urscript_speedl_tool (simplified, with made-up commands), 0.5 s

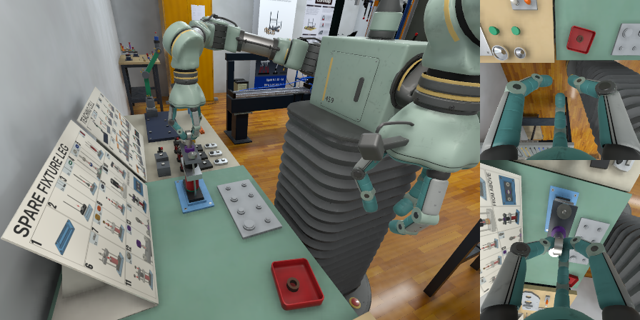R -135 284 609, -1 100 -1, 100 1 7, 9, tips 0 -16 147, 11 5 146, -3 10 144. L 217 215 236, 0 100 0, -79 0 61, 29, tips 0 23 146, 20 -11 146, -20 -11 146. Base. Camera 505, 2 51 86, 100 -4 0

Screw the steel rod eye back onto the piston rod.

right: speedl(in_tool([0.001, 0.000, 0.001, -0.01, 0.00, 0.01]), a=5)
right: rq_move(173)
right: set_thumb([0.000, -0.039, 0.000])
right: set_index([0.030, 0.019, 0.003])
right: set_middle([-0.051, 0.024, 0.004])
left: speedl(in_tool([0.000, 0.001, 0.000, 0.00, 0.00, 0.00]), a=5)
left: rq_move(203)
left: set_thumb([0.000, 0.000, 0.000])
left: set_index([0.000, 0.000, 0.000])
left: set_middle([0.000, 0.000, 0.000])
set_base([0.000, 0.000, 0.000])
